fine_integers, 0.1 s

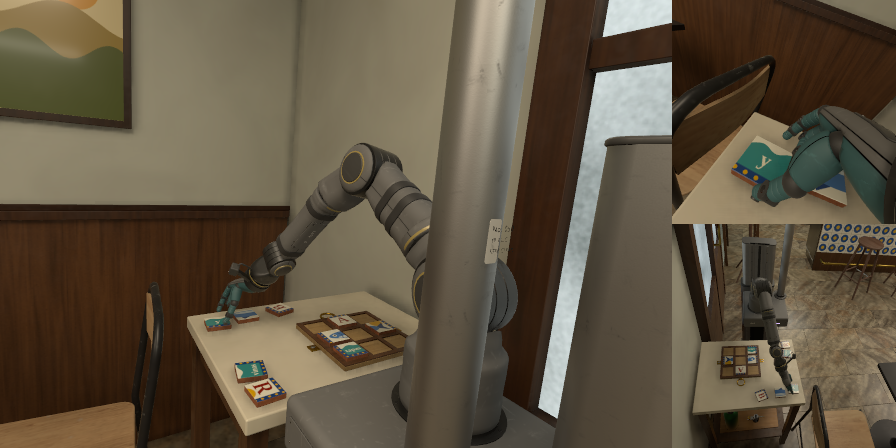R 622 152 30, 3 46 -89, 100 -6 0, 43, tips 12 1 104, 13 77 105, 6 36 62. Base. Camera -251 393 405, 84 -52 -15, -52 -85 8
62166,15173,2992,-20249,-19015,-4932,4299,1241,127,10448,1259,7741,10543,550,3632,6232,0,0,0

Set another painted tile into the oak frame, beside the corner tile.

62189,15791,1784,-20212,-18941,-4898,4371,1247,45,10443,1265,7806,10538,551,3634,6244,-6,-13,-5
